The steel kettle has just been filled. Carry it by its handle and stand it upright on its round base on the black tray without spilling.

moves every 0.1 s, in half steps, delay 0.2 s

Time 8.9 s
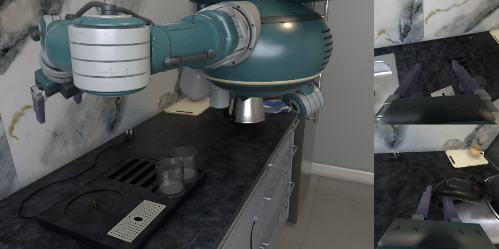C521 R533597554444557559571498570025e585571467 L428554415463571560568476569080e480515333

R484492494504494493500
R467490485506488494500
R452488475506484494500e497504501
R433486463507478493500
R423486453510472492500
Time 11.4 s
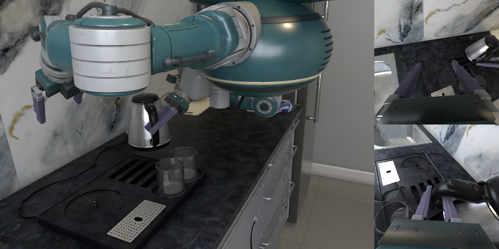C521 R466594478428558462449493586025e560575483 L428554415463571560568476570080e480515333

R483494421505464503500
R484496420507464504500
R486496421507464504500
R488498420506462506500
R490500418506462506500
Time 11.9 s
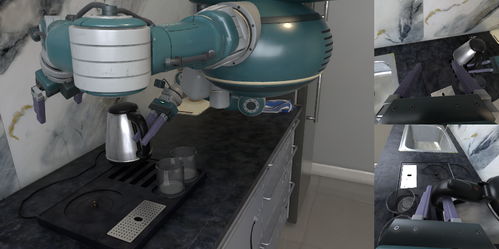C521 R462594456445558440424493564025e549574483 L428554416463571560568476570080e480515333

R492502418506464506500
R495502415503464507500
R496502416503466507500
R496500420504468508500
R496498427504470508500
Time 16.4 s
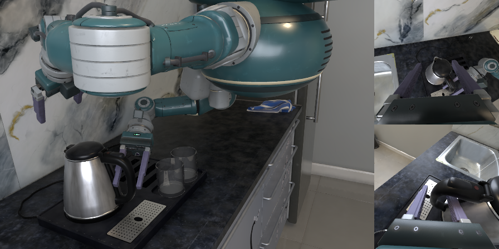C521 R460604414485556418401489510046e523563470 L428554416463571560568476569080e480515333

R503492521
R508480539501500496500
R510466553499502490500e505500539
R511452563500502486500e500496546
R512444565500502486500
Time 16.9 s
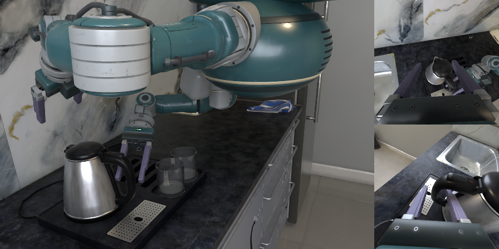C521 R461602420486556418401491510046e524564473 L428554416463571560568476569080e480515333

R510434557499502490500
R508428546
R505424535
R506426528
R503442517
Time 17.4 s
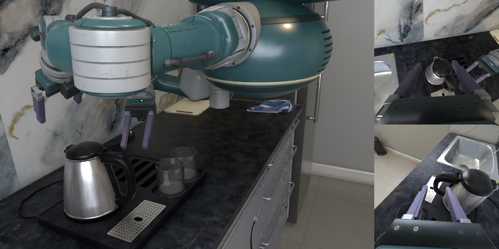C521 R463585435489557419401499512046e524563483 L428554416463571560568476569080e480515333

R501464506
R500482500
hold
R500500500
hold
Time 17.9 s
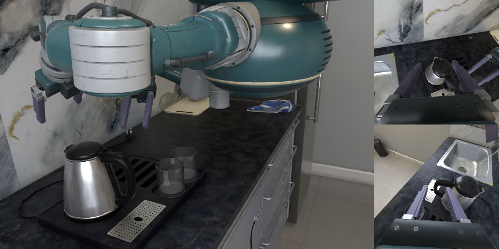C521 R464575438490557419401499512046e522560486 L428554416463571560568476569080e480515333

hold
R500500500501500498500
hold
hold
hold
hold
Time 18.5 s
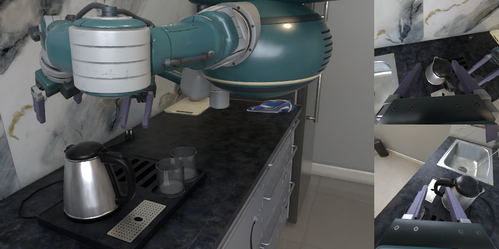C521 R464574438490558419401500512046e522560486 L428554416463571560568476569080e480515333

hold
hold
hold
hold
hold
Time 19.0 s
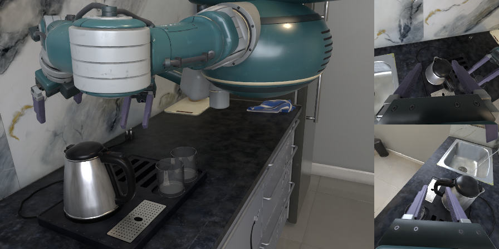C521 R464574438490558419401500512046e522560486 L428554416463571560568476569080e480515333

hold
hold
hold
hold
hold
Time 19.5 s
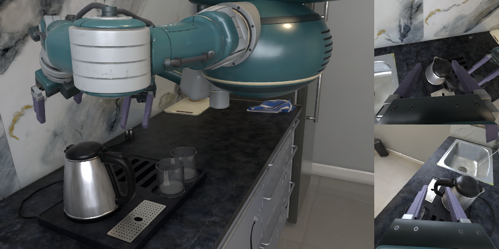C521 R464574438490558419401500512046e522560486 L428554416463571560568476569080e480515333

done
